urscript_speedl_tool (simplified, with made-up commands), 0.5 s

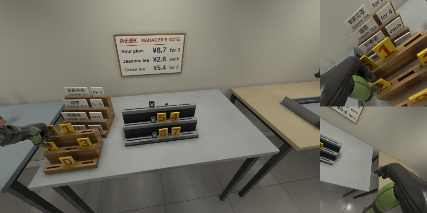R 391 130 249, 0 100 0, 15 0 99, 96, tips 15 -12 123, 21 106 124, 4 106 125, -13 107 122, -28 104 102. L -483 467 355, -1 100 6, 15 6 -99, 0, tips 15 -35 124, 17 -52 125, 6 -44 72, -9 -40 64, -21 -39 58. Base. Head 9 37. Camera 604, 0 61 80, 100 0 0

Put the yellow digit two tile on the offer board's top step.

right: speedl(in_tool([0.000, 0.000, 0.000, 0.00, 0.00, 0.00]), a=5)
right: rq_move(0)
right: set_thumb([0.000, 0.000, 0.000])
right: set_index([0.000, 0.000, 0.000])
right: set_middle([0.000, 0.000, 0.000])
right: set_ring([0.000, 0.000, 0.000])
right: set_little([0.000, 0.000, 0.000])
left: speedl(in_tool([0.000, -0.002, -0.043, 0.00, 0.00, 0.00]), a=5)
left: rq_move(255)
left: set_thumb([0.001, -0.002, 0.000])
left: set_index([0.000, 0.000, 0.000])
left: set_middle([-0.001, 0.000, -0.009])
left: set_ring([0.000, 0.000, -0.007])
left: set_little([-0.001, -0.001, -0.005])
set_base([0.000, 0.000, 0.000])
set_head([0.00, 0.00])
